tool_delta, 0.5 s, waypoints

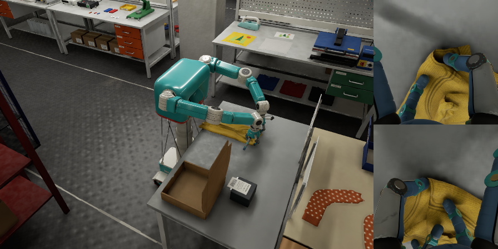R 410 1316 1298, 1 100 4, -72 -2 69, 31, tips 0 -21 123, 92 0 112, 0 23 123, -95 0 109. L 471 1317 1420, -3 100 -2, 72 0 -69, 32, tips 0 23 123, 96 0 109, 0 -23 122, -96 0 109. Base. Camera 2131, -2 66 75, 100 3 0

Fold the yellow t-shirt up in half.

R501507503501501501484t500509499i504500496m500492501r499500499 L500494504500500500487t500491500i500500500m500505501r500500500 B500500500
